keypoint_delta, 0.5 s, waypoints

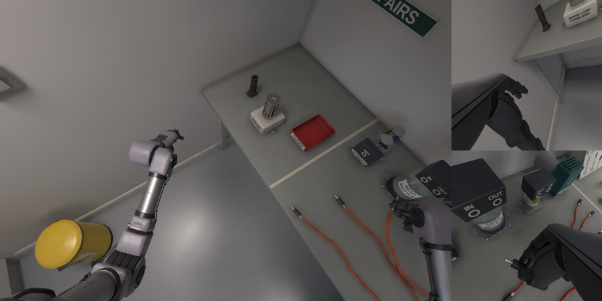R 542 677 89, -30 84 45, 73 51 -46, 8, tips 14 33 124, 21 56 127, 5 55 125, -12 43 55, -28 40 51. L -208 783 337, 0 100 0, -24 0 -97, 96, tips 15 12 123, 26 -105 124, 5 -106 125, -16 -106 122, -40 -102 103. Base. Camera 827, 0 92 39, 100 0 0

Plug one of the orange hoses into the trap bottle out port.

R525490470506475534485474536t504530487i498480492m500487492r500500500l500500500 L500500500500500501500500501 B500500500
